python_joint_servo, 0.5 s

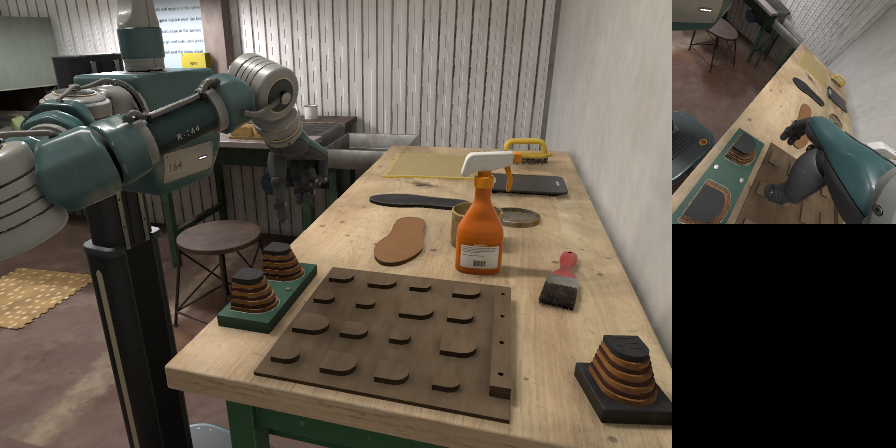R joints 83 54 -69 124 111 -72 -28, 377 -48 1063, 1 0 -100, -13 99 0, 71, tips 15 4 124, 24 90 126, 7 90 126, -10 40 66, -22 40 59. Torso joints 696. Camera 781 -703 1314, -42 84 -35, 90 44 -3
arm.servo_j([1.448, 0.942, -1.212, 2.158, 1.946, -1.253, -0.497])
arm.gripper.move(0.071)
arm.move_thumb(0.015, 0.004, 0.124)
arm.move_index(0.024, 0.090, 0.126)
arm.move_middle(0.007, 0.090, 0.126)
arm.move_ring(-0.010, 0.040, 0.066)
arm.move_little(-0.022, 0.040, 0.059)
torso.move(0.696)

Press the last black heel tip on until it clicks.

arm.servo_j([1.487, 0.895, -1.196, 2.073, 1.982, -1.300, -0.514])
arm.move_thumb(0.015, 0.004, 0.125)
arm.move_ring(-0.010, 0.040, 0.065)
arm.move_little(-0.021, 0.040, 0.058)
